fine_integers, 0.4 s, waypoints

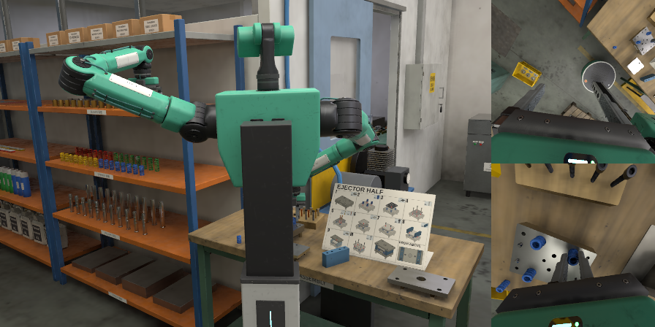R 548 -79 86, 0 0 -100, -3 -100 0, 21. L 301 504 642, 0 0 -100, 0 -100 0, 110. Base. Camera -1338 -62 773, 97 10 -22, 10 -99 -4
54845,-7926,8552,31395,-453,-55,2070,30083,50439,64231,31396,0,-29,11000,0,0,0

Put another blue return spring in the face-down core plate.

54834,-7937,7707,31399,-453,-55,0,30083,50451,64226,31411,0,-26,11000,7,12,2
